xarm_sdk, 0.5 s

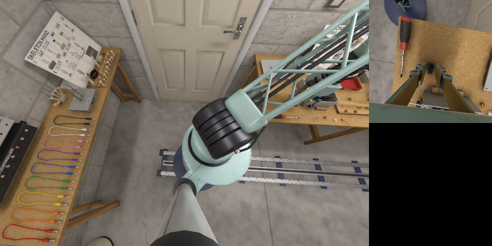R -163 -648 855, 6 6 -100, 68 -73 0, 29. Base. Head -45 69. Camera 20 170 1627, 26 -26 -93, -71 -71 0
arm.set_servo_cartesian([-162.6, -648.1, 854.9, -179.9, -4.9, 43.1])
arm.set_gripper_position(141)
base.move(0.0, 0.0, 0.0)
head.move(-45.1, 68.7)

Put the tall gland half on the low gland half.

arm.set_servo_cartesian([-162.7, -648.1, 855.0, -179.9, -4.9, 43.1])
arm.set_gripper_position(0)
base.move(0.1, 0.0, 0.0)
